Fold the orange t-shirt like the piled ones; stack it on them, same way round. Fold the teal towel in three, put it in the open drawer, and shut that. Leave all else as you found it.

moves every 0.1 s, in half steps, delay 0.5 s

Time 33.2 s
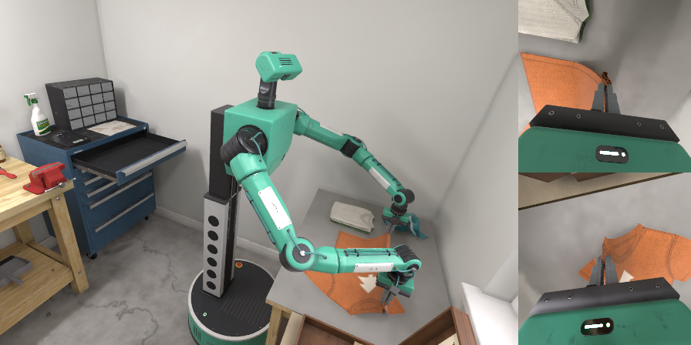C528 R640715414500600500409500540005e546658408 L687714515500600500591500459004e638633591

R498482502e508482502 L498482502e500488492
R498468500e508466502 L498468502e501472490
R496456500e508456504 L498454500e501460490
R496448500e506454502 L496446502e500456492
R498444500e508452502 L498444500e500454492
R498450500e508454504 L498452502e501458490
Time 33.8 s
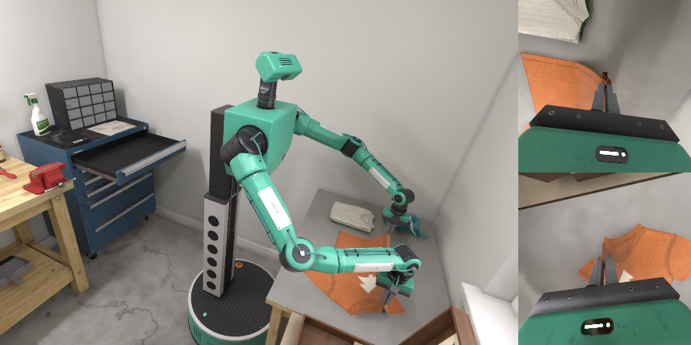C528 R640714414500600500409500540005e546658408 L687714515500600500591500459004e638633591

R498454502e508454504 L498454500e501458490
R498456502e508456504 L498454502e501460490
R498456500e508456504 L498456500e501460490
R496456500e508456504 L498456502e501462490
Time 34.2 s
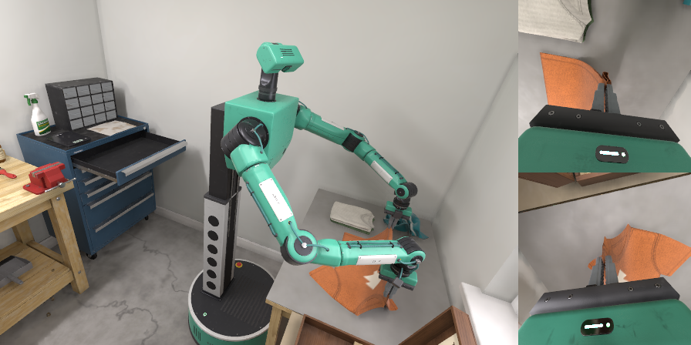C528 R640705414500600500409500540005e546649407 L687704515500600500591500459004e639625591

R496458502e508456504 L496456502e499462490
R498456502e508454504 L496454502e501460490
R498458500e508456506 L498458502e501460488
R498464500e508458508 L498466500e499464486
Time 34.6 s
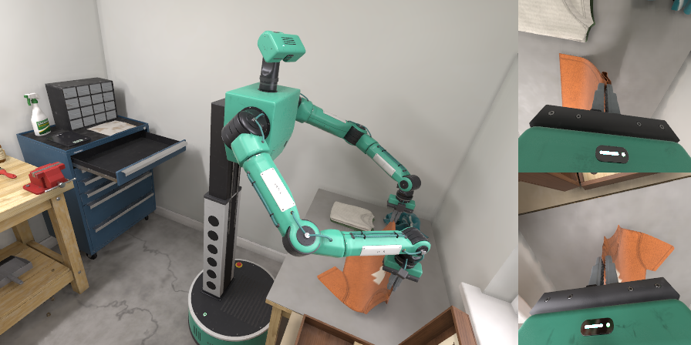C528 R640695414500600500409500540005e546640407 L687694515500600500591500459004e639615591

R496478502e508470508 L498480500e501476488
hold
hold
hold
